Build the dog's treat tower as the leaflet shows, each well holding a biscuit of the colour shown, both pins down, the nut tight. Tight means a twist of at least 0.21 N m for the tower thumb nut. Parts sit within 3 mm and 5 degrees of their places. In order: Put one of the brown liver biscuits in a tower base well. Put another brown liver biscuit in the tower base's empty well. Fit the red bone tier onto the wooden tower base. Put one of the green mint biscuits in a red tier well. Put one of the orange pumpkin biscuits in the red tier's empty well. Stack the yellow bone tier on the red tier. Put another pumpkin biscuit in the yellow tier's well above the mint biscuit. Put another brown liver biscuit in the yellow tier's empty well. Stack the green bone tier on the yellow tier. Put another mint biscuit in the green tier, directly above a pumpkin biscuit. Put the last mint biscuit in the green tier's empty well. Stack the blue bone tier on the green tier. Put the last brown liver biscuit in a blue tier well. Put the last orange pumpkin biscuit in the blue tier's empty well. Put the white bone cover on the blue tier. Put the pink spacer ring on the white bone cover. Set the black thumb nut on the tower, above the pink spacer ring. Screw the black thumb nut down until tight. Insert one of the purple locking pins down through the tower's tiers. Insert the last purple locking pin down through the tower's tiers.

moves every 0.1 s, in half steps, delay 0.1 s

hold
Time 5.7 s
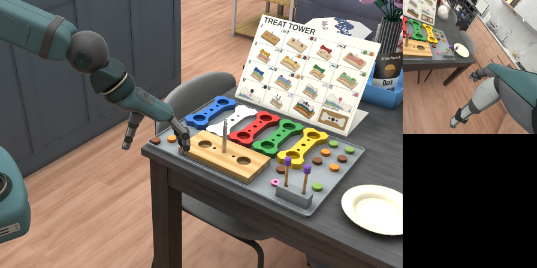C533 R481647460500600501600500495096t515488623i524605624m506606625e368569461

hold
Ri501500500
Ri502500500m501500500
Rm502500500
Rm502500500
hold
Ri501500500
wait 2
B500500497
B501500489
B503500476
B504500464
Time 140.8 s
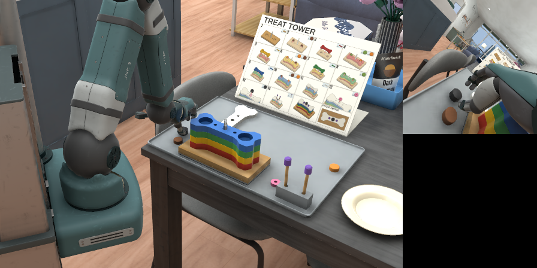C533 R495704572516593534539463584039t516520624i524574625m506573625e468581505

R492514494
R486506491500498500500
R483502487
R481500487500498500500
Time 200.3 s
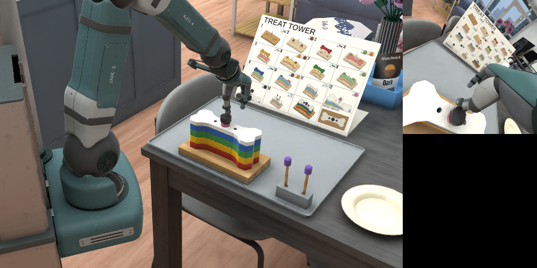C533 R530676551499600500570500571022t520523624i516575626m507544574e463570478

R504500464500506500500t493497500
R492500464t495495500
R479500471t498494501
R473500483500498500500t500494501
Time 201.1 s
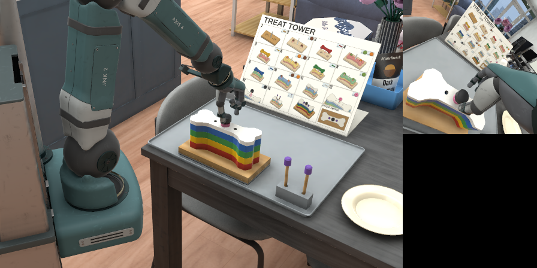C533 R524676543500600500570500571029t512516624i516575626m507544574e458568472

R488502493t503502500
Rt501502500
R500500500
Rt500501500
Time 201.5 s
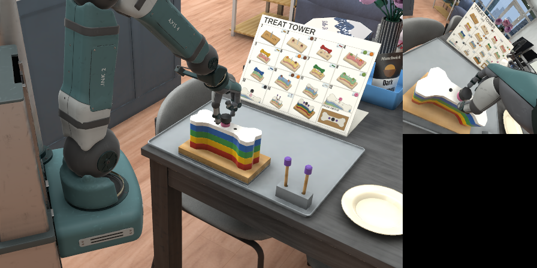C533 R522677542500600500570500571028t515517624i516575626m507544574e457568471

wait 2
Rt500505500i500494500
hold
Ri500494500
Rt500504500i500493500
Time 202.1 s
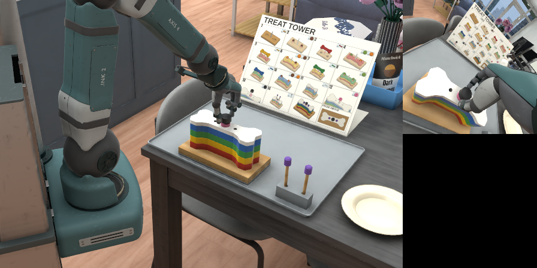C533 R522677542500600500570500571021t515522624i516570626m507544574e457568471

Rt500504500i500496500
Rt500504500i500499499
Rt499500500i500497499
Rt500505499i501490498
Rt501511497i502483496m500500497
Rt501515496i502480495
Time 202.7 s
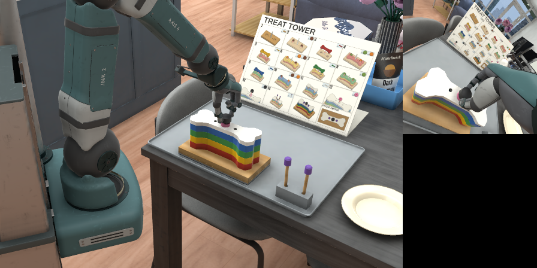C533 R522677542500600500570500571016t515525624i515568626m507544574e457568471

Rm500500497
Rm500500497
Rm500500497
Rm500500497
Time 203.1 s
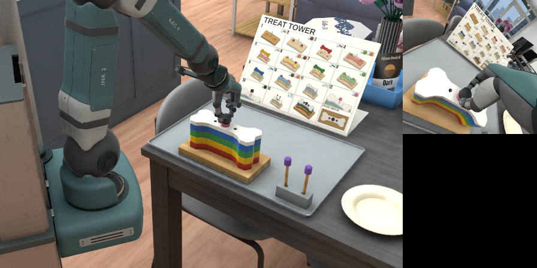C533 R522677543500600500570500571015t515526624i515567626m507544570e457568471

hold
Rm500500497
hold
Rm500500497
hold
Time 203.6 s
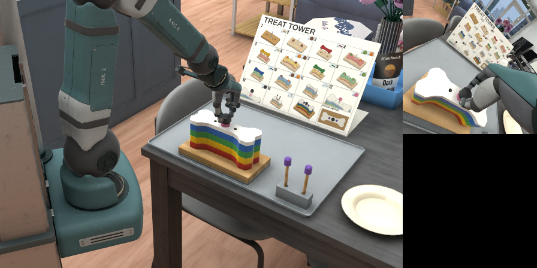C533 R522677543500600500570500571015t515526624i515567626m507544565e457568471

Rm500501498
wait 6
Rt500509498i501492498m500500501
Rt500496500i500504500m500500502
Rt498495500i502505500m500500503
Rt492497500i507502500m500500503
Rt486502500i514497500
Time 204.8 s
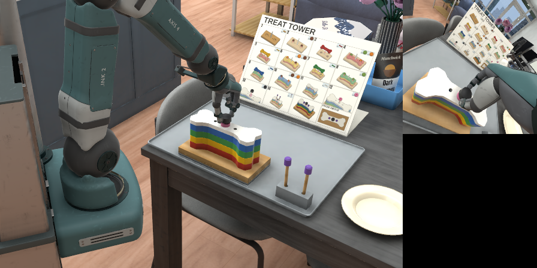C533 R522677542500600500570500571020t515523624i515570626m507545565e457568471

Rt484507500i516493500m500500502
Rt489509500i511492500
Rt499511500i502490499m500500502
Rt508514499i493486497
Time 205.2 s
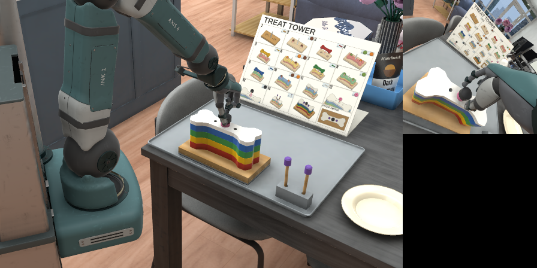C533 R522677542500600500570500571013t498527624i532565626m507545568e457568471

Rt513516498i491483495
Rt514510499i492487496
hold
Rt514510498i492487495
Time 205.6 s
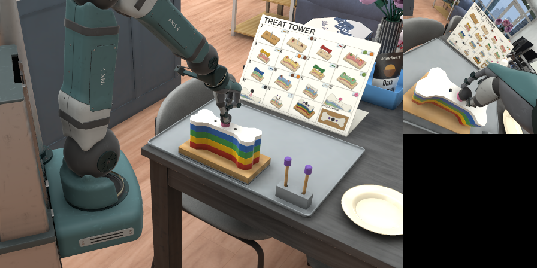C533 R522677542500600500570500571005t500533624i530561626m507545569e457568471

Rt514511497i492487494m500500501
Rt514513496i492486494
Rt514514495i492485494
Rt513515495
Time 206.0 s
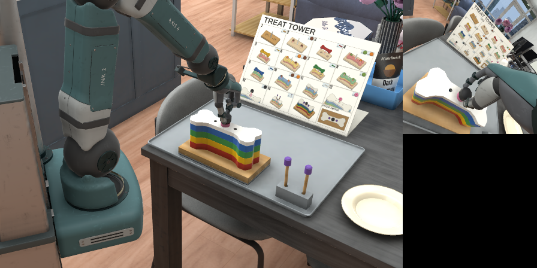C533 R522677543500600500570500571012t506528625i525565626m507545570e457568471

Rt512517495i495483495
hold
Rt503499500i497501500
Rt501495500i499503500
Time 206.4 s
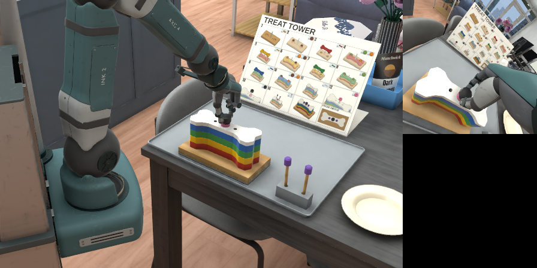C533 R522677542500600500570500571015t514526625i516567626m507545570e457568471

Rt500495499i500504499
Rt495497499i505502499
Rt488501500i511499500
Rt484506500i516494500
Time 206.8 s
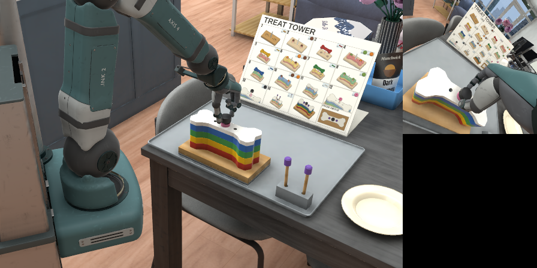C533 R522677542500600500570500571022t514522624i516571626m507545570e457568471

Rt486508500i514492500
Rt495510500i506491499
Rt505513500i497487498
Rt511516499i491484496
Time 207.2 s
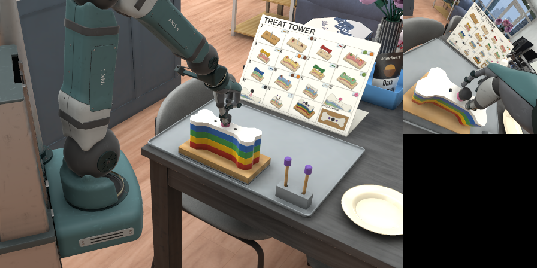C533 R522677542500600500570500571011t497529624i533563626m507545570e457568471

Rt514510499
Ri492487496
Rt514510498i492487495
Rt514511498i492487495
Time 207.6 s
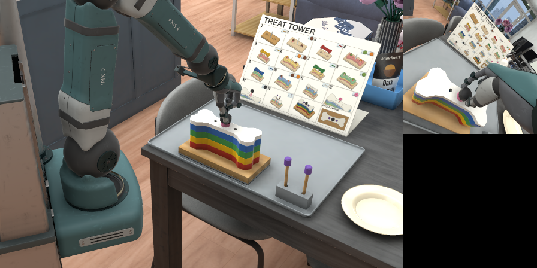C533 R522677542500600500570500571006t501532625i530561626m507545570e457568471

Rt515512497i492487494
Rt515513496i492486494
Rt515515495i493485494
Rt514516495i495484495
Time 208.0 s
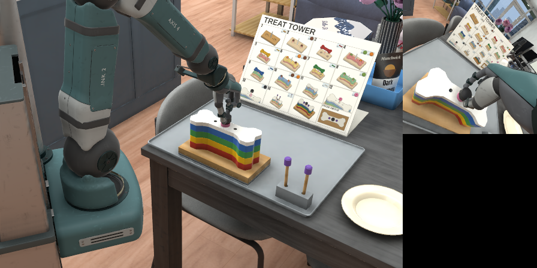C533 R522677543500600500570500571011t505529625i525564626m507545570e457568471

Ri497483495
Rt506499500i496500500
Rt504497500i497503500
Rt503495500i498504500
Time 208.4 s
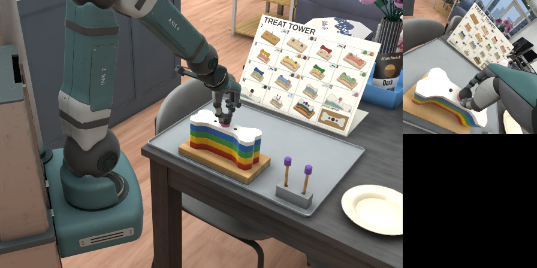C533 R522677543500600500570500571015t511526625i517567626m507545570e457568471

Rt499497499i502503499
Rt492499499i509500499
Rt485504500i514496500
Rt484507500i515492500
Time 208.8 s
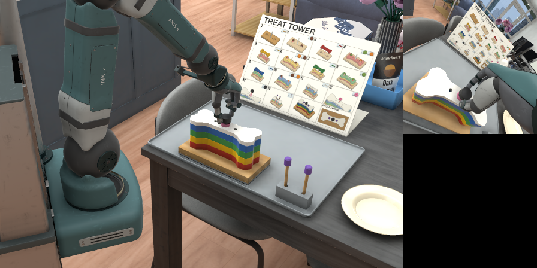C533 R522677542500600500570500571021t512522624i518571626m507545570e457568471

Rt491509500i509491500
Rt501512500i500489499
Rt510515499i493485496
Rt513516498i491483495
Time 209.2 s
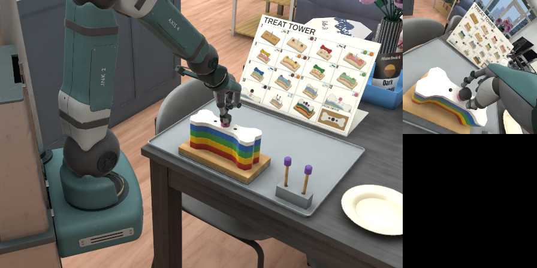C533 R522677542500600500570500571008t498531624i532562626m507545570e457568471

Rt513509499i492487495
Rt514509499
Rt514509498i492487495
Rt515511497i492487494
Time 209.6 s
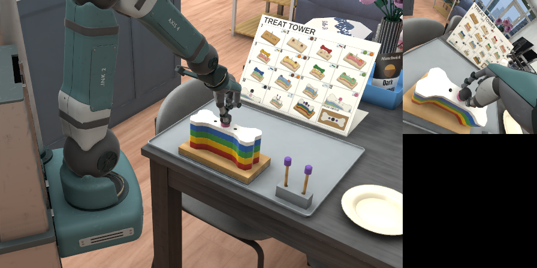C533 R522677543500600500570500571006t500532624i529561626m507545570e457568471

Rt516511497i491487495
Rt517512496i492486494
Rt517514496i493485495
Rt516515496i495484495
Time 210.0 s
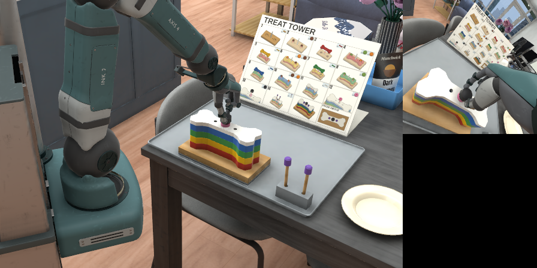C533 R522677543500600500570500571010t502529624i524564626m507545570e457568471

Rt515516496i497484495
Rt510497501i497502500
Rt509495500i498505499
Rt506495500i499505499
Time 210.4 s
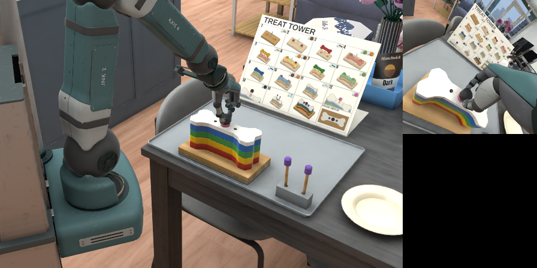C533 R522677543500600500570500572014t507527624i516566626m507545570e457568471

Rt496498500i506502500
Rt487502500i512498500
Rt484507500i516493500
Rt488509500i512491500
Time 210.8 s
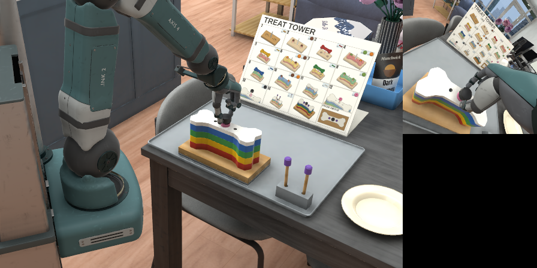C533 R522677542500600500570500571021t509522624i521571626m507545570e457568471

Rt497510500i504490499
Rt507513499i495487497
Rt512516498i491484495
Rt514510499i492487496
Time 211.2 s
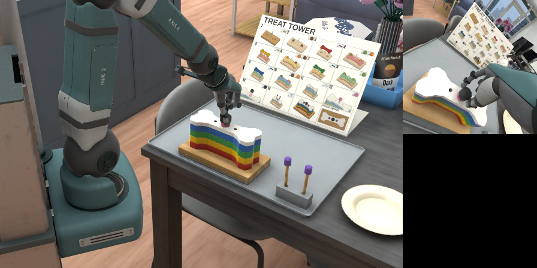C533 R522677542500600500570500571006t499533624i532561626m507545570e457568471

Ri492487496
Rt514510498
Rt515510498i492487495
Rt516511497i492487494
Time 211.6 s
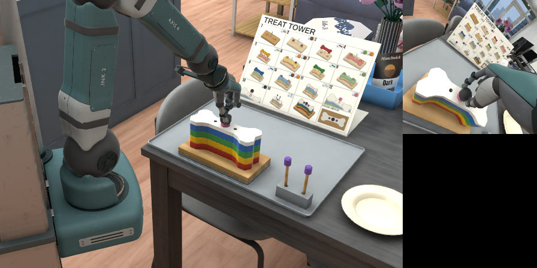C533 R522677543500600500570500571006t500532624i529561626m507545570e457568471

Rt518512496i492487494
Ri492486494
Rt519514496i494485495
Ri495485495
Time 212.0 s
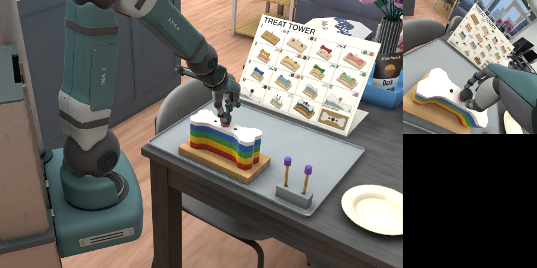C533 R521677543500600500570500572011t502529623i520565626m507545570e457568471

Rt513497501i496502500
Rt511495501i497504500
Rt509495501i498505500
Rt499497500i503503500
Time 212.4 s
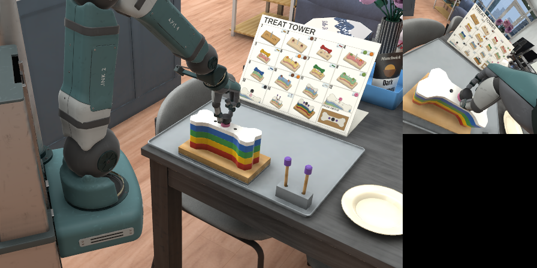C533 R522677543500600500570500571019t514524624i515569626m507545570e457568471

Rt490500500i510499500
Rt484505500i515495500
Rt485508500i515492500
Rt492509500i507491500
